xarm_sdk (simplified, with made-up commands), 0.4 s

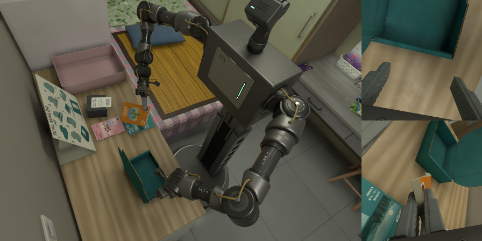R 347 -295 165, 35 76 -55, 46 38 81, 9. L 487 155 136, -1 -21 -98, -100 0 1, 84. Base. Camera 750 399 1227, -41 -40 -82, -82 56 14
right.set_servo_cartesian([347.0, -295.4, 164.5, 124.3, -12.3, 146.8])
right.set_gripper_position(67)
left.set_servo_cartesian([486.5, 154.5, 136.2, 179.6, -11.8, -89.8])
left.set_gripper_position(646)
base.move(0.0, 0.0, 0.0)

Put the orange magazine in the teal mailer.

right.set_servo_cartesian([399.6, -203.8, 179.4, 129.8, -13.7, 131.0])
right.set_gripper_position(0)
left.set_servo_cartesian([486.6, 154.6, 136.0, 179.6, -11.9, -89.8])
base.move(-0.2, 0.0, 0.0)
